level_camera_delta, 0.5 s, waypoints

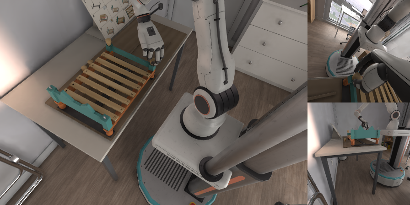R 50 680 709, 0 100 0, 50 0 -87, 23, tips 20 43 177, 34 86 178, 9 87 178, -14 61 80, -31 59 72. Base. Camera 1617, 7 84 54, 100 -8 0

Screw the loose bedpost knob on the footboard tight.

R499500500500500500518t500492499i500510500m500510499r500498505l500498504 B500500500
